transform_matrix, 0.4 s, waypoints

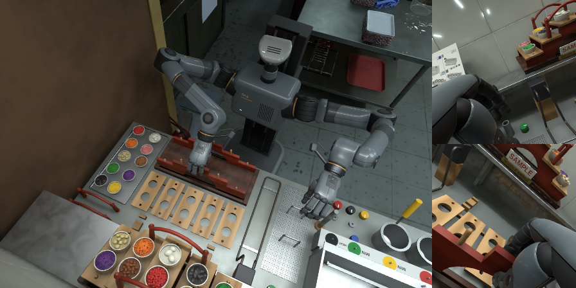R 564 -50 913, 14 0 -99, 99 9 14, 7, tips 17 33 123, 24 56 125, 6 57 125, -14 59 121. L 552 345 1021, 44 -19 -88, -89 -21 -41, 36, tips 17 -20 124, 26 -73 125, 6 -73 125, -15 -73 121. Base. Camera 980 220 1869, -49 -25 -84, -49 87 3
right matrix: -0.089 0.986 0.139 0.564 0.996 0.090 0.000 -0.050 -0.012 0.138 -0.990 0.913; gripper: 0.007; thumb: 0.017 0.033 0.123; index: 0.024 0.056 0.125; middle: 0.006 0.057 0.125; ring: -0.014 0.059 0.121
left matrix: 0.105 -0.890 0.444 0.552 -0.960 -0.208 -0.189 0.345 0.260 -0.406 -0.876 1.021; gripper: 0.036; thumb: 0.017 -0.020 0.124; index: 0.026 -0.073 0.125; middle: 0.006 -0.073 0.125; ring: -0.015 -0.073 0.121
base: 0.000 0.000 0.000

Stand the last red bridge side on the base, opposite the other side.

right matrix: -0.080 0.989 0.125 0.563 0.997 0.078 0.021 -0.049 0.011 0.126 -0.992 0.896; gripper: 0.000; thumb: 0.018 0.049 0.119; index: 0.023 0.043 0.120; middle: 0.006 0.054 0.123; ring: -0.014 0.058 0.121
left matrix: 0.105 -0.890 0.444 0.552 -0.960 -0.208 -0.189 0.345 0.261 -0.406 -0.876 1.021; gripper: 0.037; index: 0.026 -0.074 0.125
